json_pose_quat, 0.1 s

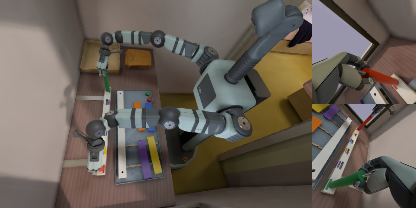R 656 -253 1002, 1 0 -100, 35 94 0, 21, tips 13 22 104, 20 56 105, 5 55 105, -9 34 48. L 667 276 1004, 0 0 -100, -8 -100 0, 21, tips 13 -20 104, 20 -54 105, 5 -55 105, -8 -34 49. Base. Camera 546 391 1727, -22 -49 -84, -98 11 19
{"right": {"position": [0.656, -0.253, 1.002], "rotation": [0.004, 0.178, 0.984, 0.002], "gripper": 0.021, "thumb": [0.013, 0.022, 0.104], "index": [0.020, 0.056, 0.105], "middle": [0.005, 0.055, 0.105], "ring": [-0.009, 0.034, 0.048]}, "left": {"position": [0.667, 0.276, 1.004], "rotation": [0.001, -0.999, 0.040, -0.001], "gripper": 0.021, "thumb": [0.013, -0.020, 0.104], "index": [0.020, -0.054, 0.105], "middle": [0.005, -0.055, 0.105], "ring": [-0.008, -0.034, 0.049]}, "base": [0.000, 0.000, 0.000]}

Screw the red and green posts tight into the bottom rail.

{"right": {"position": [0.655, -0.252, 1.003], "rotation": [0.001, 0.293, 0.956, 0.003], "gripper": 0.006, "thumb": [0.014, 0.040, 0.099], "index": [0.018, 0.045, 0.102], "middle": [0.005, 0.047, 0.101], "ring": [-0.009, 0.035, 0.047]}, "left": {"position": [0.665, 0.277, 1.003], "rotation": [0.002, -0.988, 0.155, 0.000], "gripper": 0.006, "thumb": [0.013, -0.039, 0.099], "index": [0.019, -0.044, 0.102], "middle": [0.005, -0.045, 0.101], "ring": [-0.008, -0.035, 0.048]}}
